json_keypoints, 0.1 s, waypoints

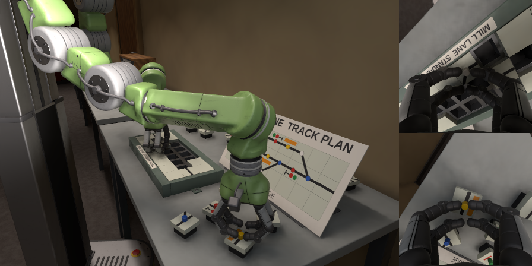R 525 -441 29, 0 0 -100, -93 37 0, 8, tips 18 -13 131, 18 12 131, -18 10 131, -18 -10 130. L 305 -31 40, 0 0 -100, 23 97 0, 13, tips 18 15 130, 18 -14 130, -18 -9 129, -18 9 129. Base. Camera 429 -902 423, 2 94 -34, 100 -3 -2
{"right": {"points": [524.9, -440.9, 149.4, 537.9, -446.3, 29.4, 511.6, -435.7, 29.4], "thumb": [18.4, -12.7, 130.6], "index": [18.4, 11.6, 130.7], "middle": [-18.4, 9.9, 130.6], "ring": [-18.4, -9.6, 130.5]}, "left": {"points": [305.3, -31.0, 160.2, 309.0, -15.4, 40.1, 301.3, -47.4, 40.2], "thumb": [18.4, 15.0, 130.0], "index": [18.4, -13.8, 130.2], "middle": [-18.4, -8.8, 129.3], "ring": [-18.4, 8.6, 129.3]}, "base": [0.0, 0.0, 0.000]}

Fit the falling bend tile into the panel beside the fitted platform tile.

{"right": {"points": [524.4, -441.4, 148.8, 538.7, -447.0, 28.8, 509.7, -435.1, 28.9], "thumb": [18.4, -14.8, 130.5], "index": [18.4, 13.1, 130.5], "middle": [-18.4, 4.9, 130.6], "ring": [-18.4, -4.6, 130.4]}, "left": {"points": [311.3, -24.8, 176.3, 316.3, -3.7, 56.2, 305.9, -46.9, 56.4], "thumb": [18.4, 20.9, 130.0], "index": [18.4, -20.3, 130.2], "middle": [-18.4, -18.8, 129.8], "ring": [-18.4, 18.5, 129.8]}, "base": [0.4, 0.1, 0.000]}
